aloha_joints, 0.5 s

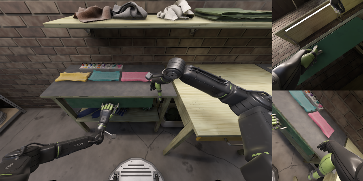R joints 76 40 -69 110 64 -88 50, 480 -120 876, -17 -4 -98, 95 26 -18, 92, tips 15 -7 124, 21 100 125, 4 100 125, -12 101 121, -27 99 105. L joints 27 44 -82 87 -89 -62 141, 504 179 673, 87 -20 -44, -43 11 -90, 0, tips 54 -100 78, 23 -67 96, 5 -61 94, -13 -57 90, -31 -61 86. Torso joints 308. Base. Head 0 45. Camera 104 0 1279, 70 0 -71, 0 -100 0
[0.468, 0.768, -1.428, 1.512, -1.561, -1.075, 2.456, 0.00, 0.054, -0.100, 0.078, 0.023, -0.067, 0.096, 0.005, -0.061, 0.094, -0.013, -0.057, 0.090, -0.031, -0.061, 0.086, 1.334, 0.696, -1.201, 1.924, 1.109, -1.531, 0.877, 0.96, 0.015, -0.007, 0.124, 0.021, 0.100, 0.125, 0.004, 0.100, 0.125, -0.012, 0.101, 0.121, -0.027, 0.099, 0.105, 0.308, 0.000, 0.000, 0.000, -0.001, 0.786]

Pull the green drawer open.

[0.387, 0.824, -1.440, 1.623, -1.579, -1.134, 2.401, 0.00, 0.054, -0.100, 0.078, 0.023, -0.065, 0.095, 0.005, -0.058, 0.091, -0.013, -0.056, 0.088, -0.030, -0.060, 0.085, 1.335, 0.696, -1.201, 1.926, 1.109, -1.532, 0.878, 0.96, 0.015, -0.007, 0.124, 0.021, 0.100, 0.125, 0.004, 0.100, 0.125, -0.012, 0.101, 0.121, -0.028, 0.100, 0.105, 0.308, 0.000, 0.000, 0.000, -0.003, 0.785]
